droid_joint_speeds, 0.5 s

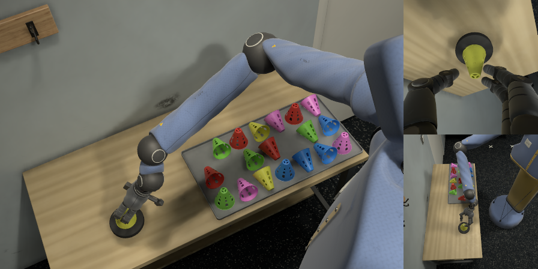R joints 67 22 -100 92 -48 -43 41, 812 53 119, 47 14 -87, -24 97 3, 51, tips 0 -37 177, 15 36 178, -15 36 178. Torso joints 892. Base. Camera 55 487 1570, 39 -45 -80, -82 -57 -8

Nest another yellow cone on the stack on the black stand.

[0.09, 0.28, 0.15, 0.20, -0.47, 0.38, 0.38, 0.67, 0.000, 0.000, 0.000, 0.000, -0.002, 0.000, 0.000, 0.000, 0.000, -0.001, 0.000, 0.000, 0.000]
